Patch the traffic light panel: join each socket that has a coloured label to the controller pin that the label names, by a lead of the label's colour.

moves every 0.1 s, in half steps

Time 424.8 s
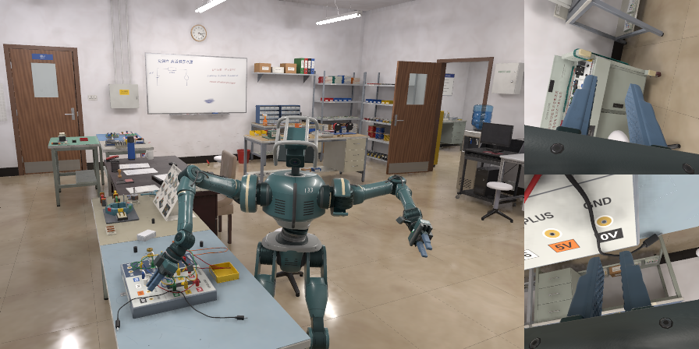C513 R398688577443577472544499410014e425600652 L658654594493536407483591536030e668621719

R500500500
hold
hold
R500506500
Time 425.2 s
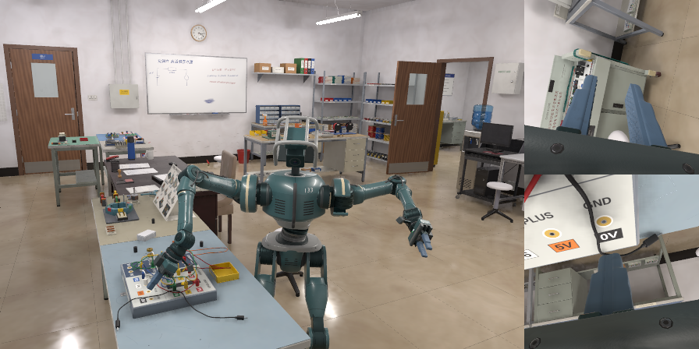C513 R398688577443577472544500410000e425600652 L658654594493536407483591536030e668621719

R500512500
R500514500
R501512501
R500512503
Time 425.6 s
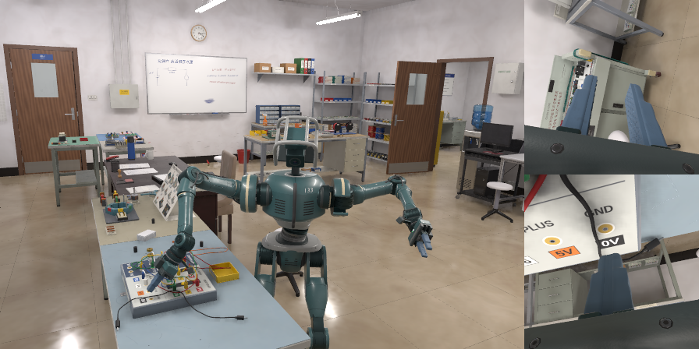C513 R398691577443577472544499410000e426601651 L658654594493536407483591536030e668621718

R500514506
R500514506
R500514506e494510500
R499512504
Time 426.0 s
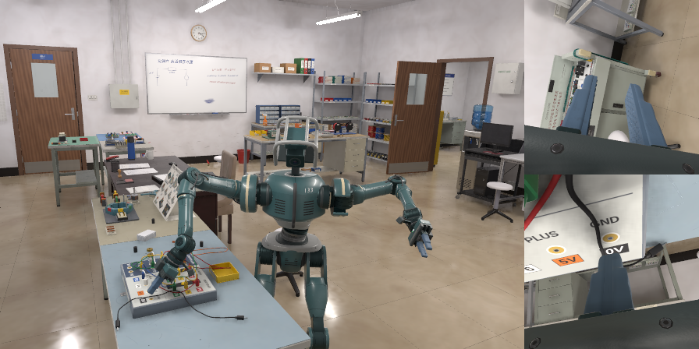C513 R398694578443577472544500410000e425602651 L658654594493536407483591536030e668621719

R499512504
hold
hold
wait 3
R501502499
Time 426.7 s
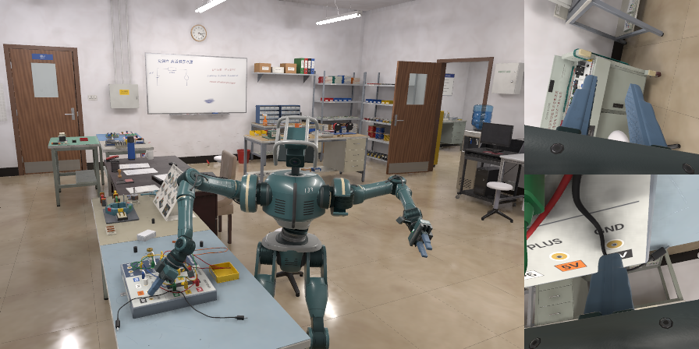C513 R398695579443577472544499410000e425603651 L658654594493536407483591536030e668621719

hold
R500500500
hold
R500496500
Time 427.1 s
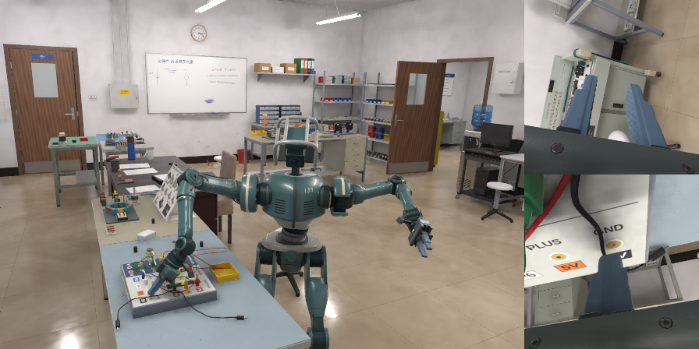C513 R398695579443577472544499410000e425603651 L658654594493536407483591536030e668621719

R501480501
R504458501
R506432503494504495500
R507420504487508485500
